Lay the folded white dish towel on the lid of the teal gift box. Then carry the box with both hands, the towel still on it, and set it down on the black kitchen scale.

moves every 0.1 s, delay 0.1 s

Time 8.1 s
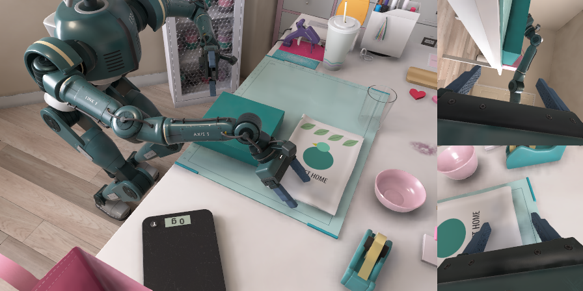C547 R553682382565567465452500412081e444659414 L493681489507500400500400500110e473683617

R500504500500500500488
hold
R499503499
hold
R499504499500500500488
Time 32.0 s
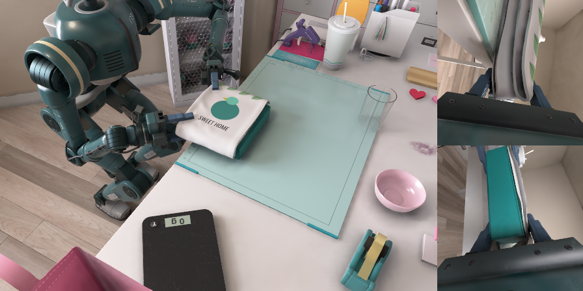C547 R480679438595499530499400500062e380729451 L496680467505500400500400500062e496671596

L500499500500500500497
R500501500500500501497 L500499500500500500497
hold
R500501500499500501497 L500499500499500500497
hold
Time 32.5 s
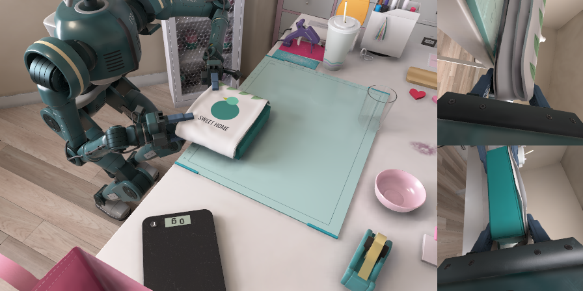C547 R480679438595499530499400500060e380729451 L496680467505500400500400500059e496670596

R500501500500500501497 L500499500500500500497
hold
R500501500500500501497 L499499500500500500497
hold
R500501500500500501497 L500500500499500500497
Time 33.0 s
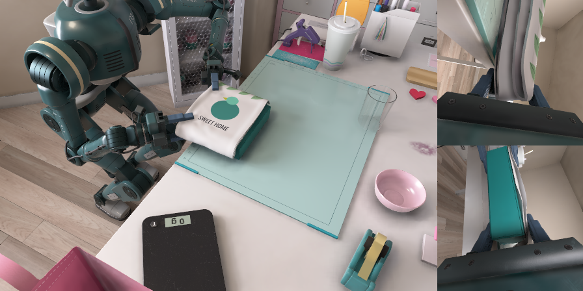C547 R480679438595499530499400500059e380729451 L496680467505500400500400500059e496670596

L500500500
R500501500499500501497
hold
L500499500500500500497
hold
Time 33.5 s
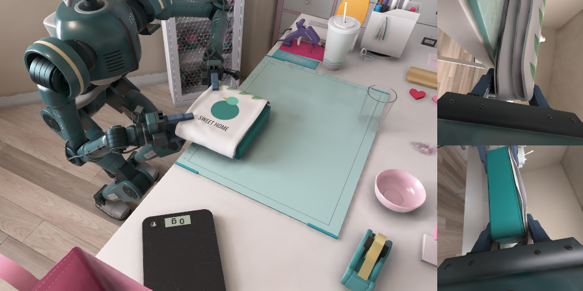C547 R480679438595499530499400500059e379729451 L496681467505500400500400500059e496671596

hold
hold
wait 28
L499499500500500500497
hold
hold
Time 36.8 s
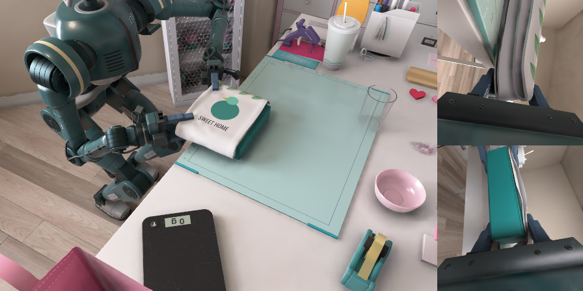C547 R480679438595499530499400500059e379729451 L496680467505500400500400500059e496671596

hold
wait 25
R501495500 L500494500
R501489500 L500487500
R500480499 L500478499
R500474497 L499473497
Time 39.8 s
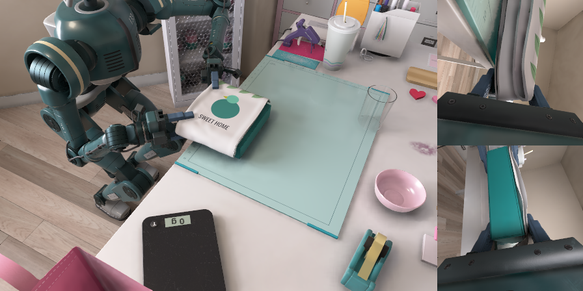C547 R481677438595500530500400500059e381729450 L496678467506501400500400499059e497668596

R499474488 L497473488
R496479478500501500500 L495478478
R494488468 L494487467499501499500
R493495461e502494477 L492493461
R493499456 L492497456499501500500e512494450
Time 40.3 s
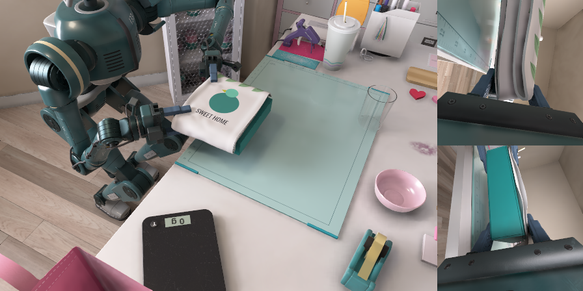C547 R479666430596500529500400500059e389726438 L495667458506501400500400499059e503655586

R493499455 L491497454e509493448
R492499452500502501500 L491497452499501501500e506494448
R492499452 L491498451e502496449
R492499452501501502500 L491497451500502502500
R492499451501501502500 L491497451
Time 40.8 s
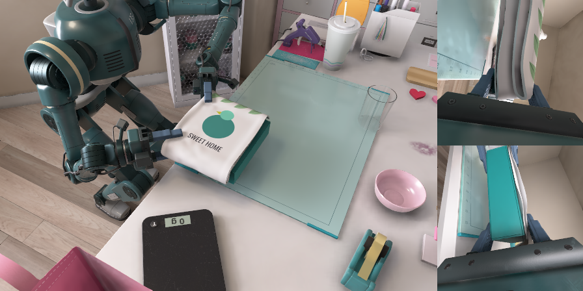C547 R475665405596500529500400500059e388722425 L491667434505501400501400499059e508650559

R493498452501502503500 L491496452500501502500
R493498452501502503500 L492496451500501503500
R493498453502502503500 L492496452501501503500
R494498454502501503500 L492496454501501503500
R494498455502501503500 L492496455501501504500
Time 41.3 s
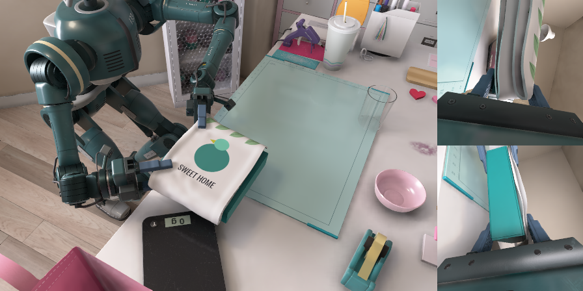C547 R472664380596504528505400497059e388713411 L488665408503504400505400496059e503647534

R494500456502502504500 L493498456501501504500
R495501459501502504500 L494499458501501504500
R496502462501502503500 L494500462501500503500
R496502467501501503500 L495501467500500503500
R496503470501501503500 L495501470500501503500
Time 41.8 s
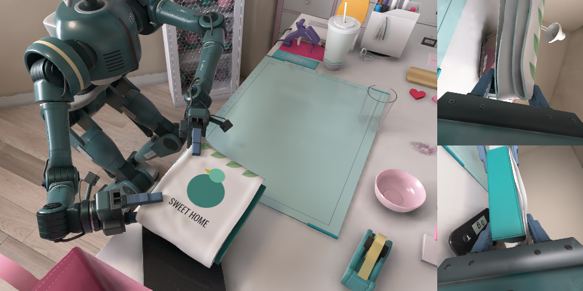C547 R469664357596508527511401493059e389701398 L485665385502508400511401492059e492647513

R497504475501501503500 L497503474500501503500
R498506478501501502500 L497504477500500502500
R499509484 L498508484
R499512490500501501500 L499511490500500501500
R500511495 L499511495
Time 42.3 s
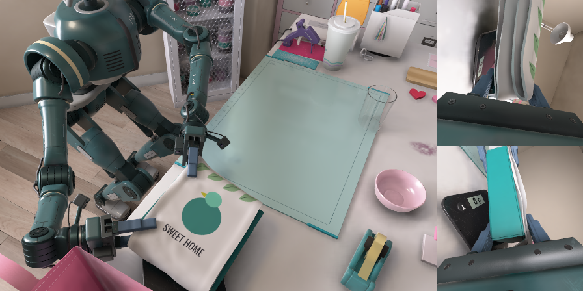C547 R468666344596511527514401491059e390692392 L483667372501510400514401491059e480653501

R500509497 L499508497
hold
R500503500500500500497 L500501499500500500497
R501502500 L500500499500500500497
hold
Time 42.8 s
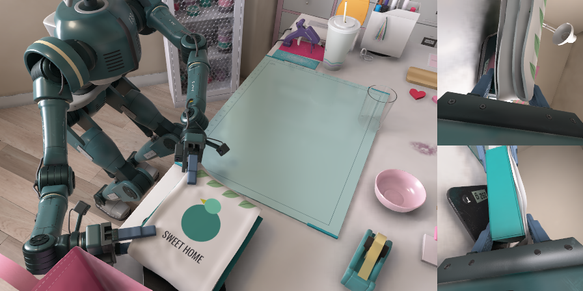C547 R467669342596511526513401492059e390693392 L483670370501509400514401491059e478657499

hold
L500500500
hold
L500500500500500501497
hold
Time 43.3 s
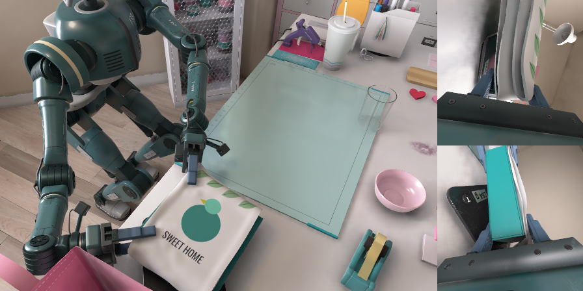C547 R467669342596511526513401492059e390693392 L483670370501509400514401491059e478657499

hold
R500501500501500501497
hold
L500500500500500501497
hold
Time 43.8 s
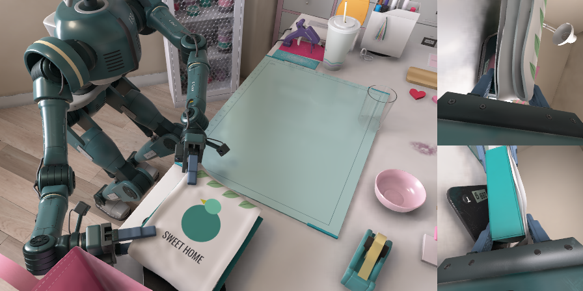C547 R467669342596511526513401491059e390693392 L483670370501509400514401491059e478657499

R501501500500500501497
hold
hold
R500501500
hold
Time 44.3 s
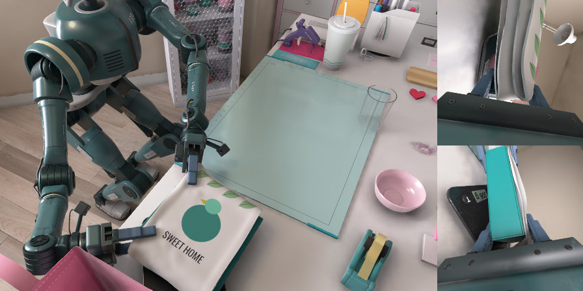C547 R467669342596511526514401492059e390693392 L483670370501509400514401491059e478658499

hold
L500499500
hold
hold
hold
